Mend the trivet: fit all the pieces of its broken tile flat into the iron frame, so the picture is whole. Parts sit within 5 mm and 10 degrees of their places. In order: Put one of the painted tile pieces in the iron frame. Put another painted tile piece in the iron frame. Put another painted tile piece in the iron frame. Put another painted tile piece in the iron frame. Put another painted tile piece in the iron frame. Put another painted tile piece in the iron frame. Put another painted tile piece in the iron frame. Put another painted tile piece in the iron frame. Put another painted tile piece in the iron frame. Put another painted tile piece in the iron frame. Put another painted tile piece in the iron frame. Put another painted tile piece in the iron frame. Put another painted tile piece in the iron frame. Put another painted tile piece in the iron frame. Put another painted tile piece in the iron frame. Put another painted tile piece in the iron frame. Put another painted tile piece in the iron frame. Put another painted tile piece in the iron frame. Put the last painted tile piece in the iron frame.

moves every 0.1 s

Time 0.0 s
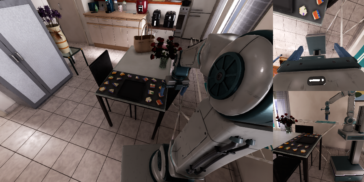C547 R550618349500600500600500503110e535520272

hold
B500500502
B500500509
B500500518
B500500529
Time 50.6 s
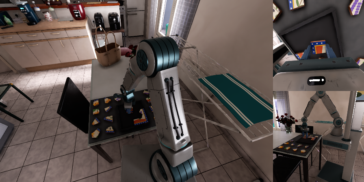C547 R485670356500600500504500600048e512538317

R481504441500483500500
R483506448500485500500
R486507459499488500500
R490506470499491500500
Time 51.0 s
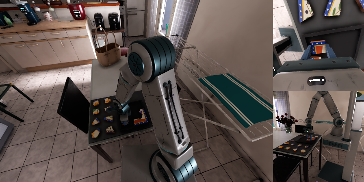C547 R478672334500600500481500598048e507535309

R494504482500494501500
R497503490
R499502496500499500500
hold
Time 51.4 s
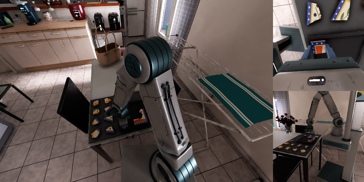C547 R477674330500600500477500597048e504535308

hold
hold
R500499500
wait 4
R500501500
R500502500
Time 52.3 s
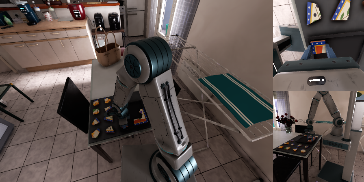C547 R476674330500600500477500597048e504535308

R500504500
R500505500
R500506499
R499505498
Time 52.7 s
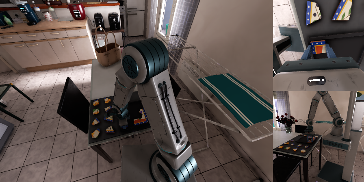C547 R476676330500600500477500597048e503536309

R499504498
R499503499
R500503500
hold
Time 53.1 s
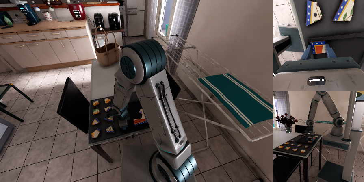C547 R476677329500600500477500597048e501537310

R500501500500500500510
R500500500500500500505
hold
hold
R500500500
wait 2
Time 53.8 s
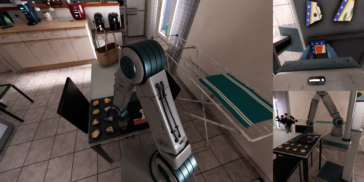C547 R476677329500600500477500597053e501537310

R500494500
R501488501
R505482506500499500500
R512481514500498500512
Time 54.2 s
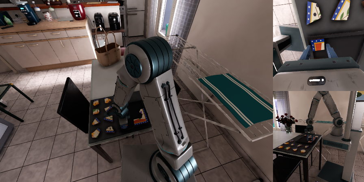C547 R477672331500600500476500597058e505535308

R524486530500497500500
R535495543500497500500
R541500551500497500500e527506523
R543501552500496500500e527508523
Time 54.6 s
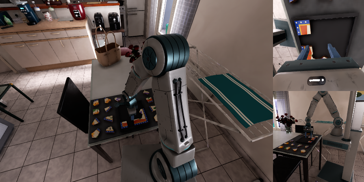C547 R491670348500600500472500596065e516535313

R543500551500496500500e528509522
R543500552500496500500e528511522
R542502551500496500500
R541504550501496500500
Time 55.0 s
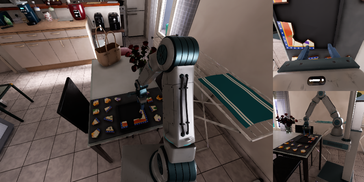C547 R508670369500600499466501594065e527539323

R539507547501496500500
R535508542501497500500
R527509532500498500500
R520508524500498500500
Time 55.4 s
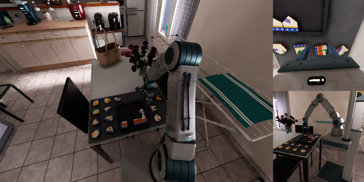C547 R520673383499600499462501593065e537546331

R512506515
R507504508
R502502503501500499500
hold
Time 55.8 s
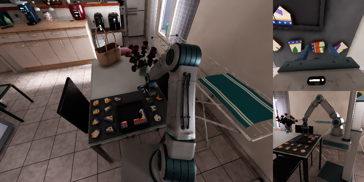C547 R524675387500600500461500592065e539549334

hold
hold
hold
R500506499
R500512499
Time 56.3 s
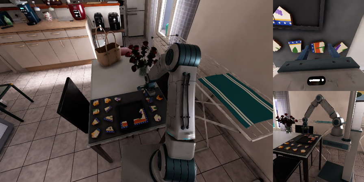C547 R524676387500600500461500592065e538549335

R500514499
R500511500
R500507500
R500504500
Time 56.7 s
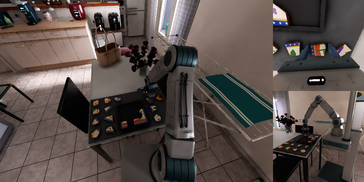C547 R524680387500600500461500592065e538552337

hold
hold
R500500500500500500486
hold
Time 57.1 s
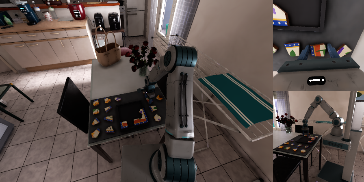C547 R524681387500600500461500592062e538552337

hold
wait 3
R500492500
R499483499
R496474494
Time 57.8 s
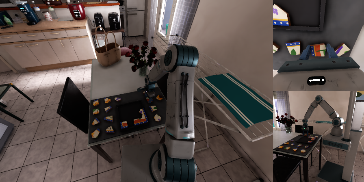C547 R524678387500600500461500592055e538550335

R489472485500501500500
R476479467500503500500
R464489450500504500500
R458496442500504500500
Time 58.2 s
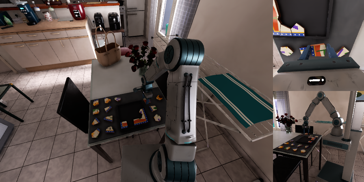C547 R515670375500600500464500593055e533541326

R458498441499504500500
R458500441499504501500
R458501442499504501500
R461504446500504500500
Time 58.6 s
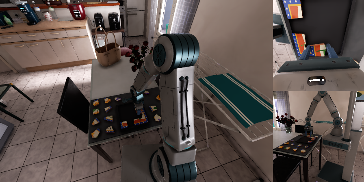C547 R498669351500600500470500595055e522535315

R466506452500504500500
R473508462
R481507473499502501500
R488505483
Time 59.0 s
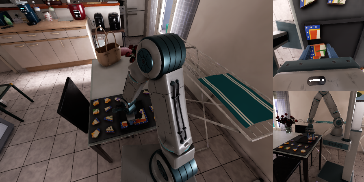C547 R486672335500600500474500597055e512534310

R493503491500501500500
R497502496
hold
hold
